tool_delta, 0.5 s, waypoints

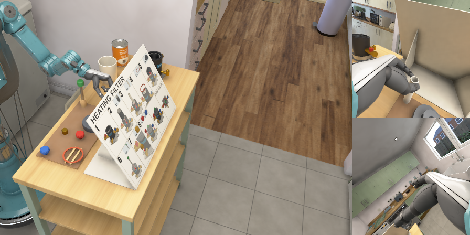R -717 600 713, 96 6 28, 29 -14 -95, 96, tips 15 -12 123, 21 106 124, 4 106 125. L -218 1009 1126, 35 55 -76, -91 0 -42, 10, tips 15 -30 124, 15 -65 125, 6 -44 73. Base. Camera 1126, 6 70 71, 100 -8 0

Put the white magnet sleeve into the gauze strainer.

L513492469500500500490t501489497i502510497m500500495 B500500500
